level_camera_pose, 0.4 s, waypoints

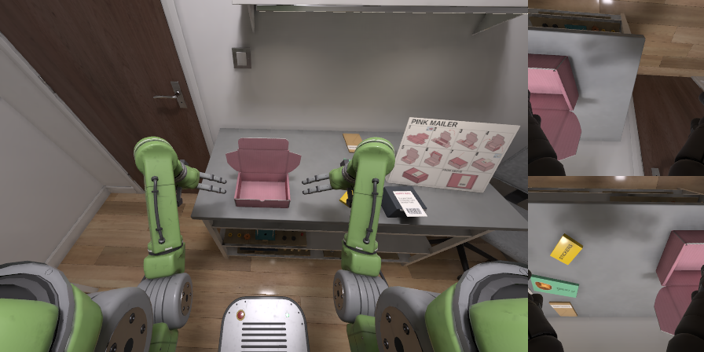R 248 515 373, 0 94 34, -100 0 0, 126, tips 18 -101 127, 18 102 129, -18 101 129, -18 -101 130. L -243 515 376, 0 94 34, -100 0 0, 126, tips 19 99 128, 18 -103 129, -18 -101 129, -18 103 129. Base. Head 0 50. Camera 675, 0 77 64, 100 0 0
R562629343500594534400500500126t500500500i500500500m500500500r500500500 L439629344500594534400500500126t500500500i500500500m500500500r500500500 B500500500 E500500

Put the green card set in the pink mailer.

Rm500501500r500499499 L440629344500594535400500500126t500502499i500501500m500499499r500499500 B483426570
